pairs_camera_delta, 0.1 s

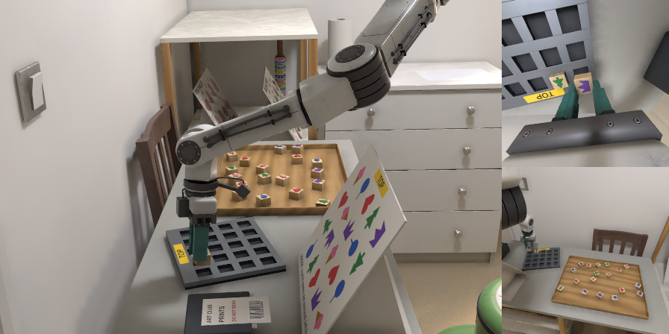R -109 174 1220, -6 98 20, 29 21 -94, 29. Base. Camera 660, -3 -93 -36

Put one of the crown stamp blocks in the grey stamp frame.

position x=+1 y=+14 z=+6 rotation rx=+0.2 ry=+0.2 rz=-0.5 grip=-29 | base forward=+0 left=+0 turn_left=+0.0
